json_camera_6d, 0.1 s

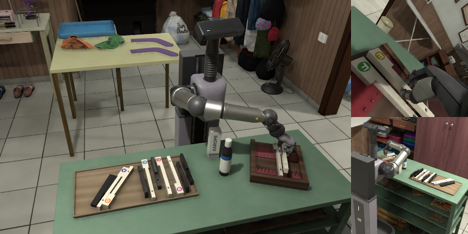R 480 159 1345, -1 86 51, 98 12 -18, 10, tips 13 27 104, 20 50 105, 5 50 105, -8 36 47. Base. Camera 945, 2 -83 -55
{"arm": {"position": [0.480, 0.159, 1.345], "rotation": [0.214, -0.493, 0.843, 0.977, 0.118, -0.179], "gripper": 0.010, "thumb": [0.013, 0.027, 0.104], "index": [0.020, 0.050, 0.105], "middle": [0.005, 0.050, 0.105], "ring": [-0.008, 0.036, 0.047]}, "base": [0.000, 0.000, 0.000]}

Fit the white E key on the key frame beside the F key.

{"arm": {"position": [0.480, 0.165, 1.350], "rotation": [0.214, -0.494, 0.843, 0.977, 0.119, -0.179], "gripper": 0.000, "thumb": [0.014, 0.041, 0.100], "index": [0.019, 0.043, 0.103], "middle": [0.004, 0.043, 0.102], "ring": [-0.008, 0.036, 0.047]}, "base": [0.000, 0.000, 0.000]}
